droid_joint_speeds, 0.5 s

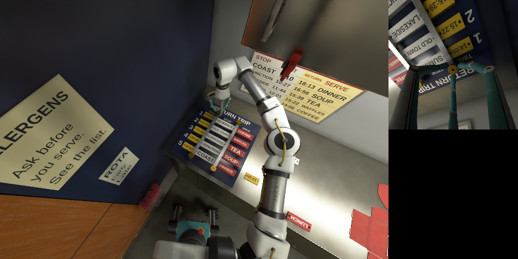R joints 119 14 -106 45 -73 98 -158, 732 -85 52, -4 -7 -100, 99 12 -5, 28, tips 0 -21 199, 17 10 199, -18 10 199. Torso joints 199. Base. Camera 220 2 817, 45 5 -89, 10 -99 0

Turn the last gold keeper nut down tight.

[-0.01, 0.10, 0.06, 0.13, -0.01, -0.09, -0.22, 0.82, 0.000, -0.003, -0.001, 0.000, 0.000, 0.000, -0.002, 0.002, 0.000, 0.000, 0.000, 0.000, 0.000]
